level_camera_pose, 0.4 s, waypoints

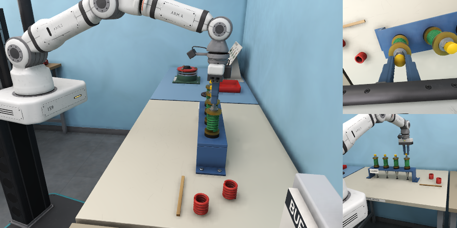R 147 270 795, -1 100 -1, 26 1 97, 20. Base. Camera 507, 0 38 92, 100 -1 0
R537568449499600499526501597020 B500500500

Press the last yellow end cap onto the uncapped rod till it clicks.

R536569448499600499526501597000
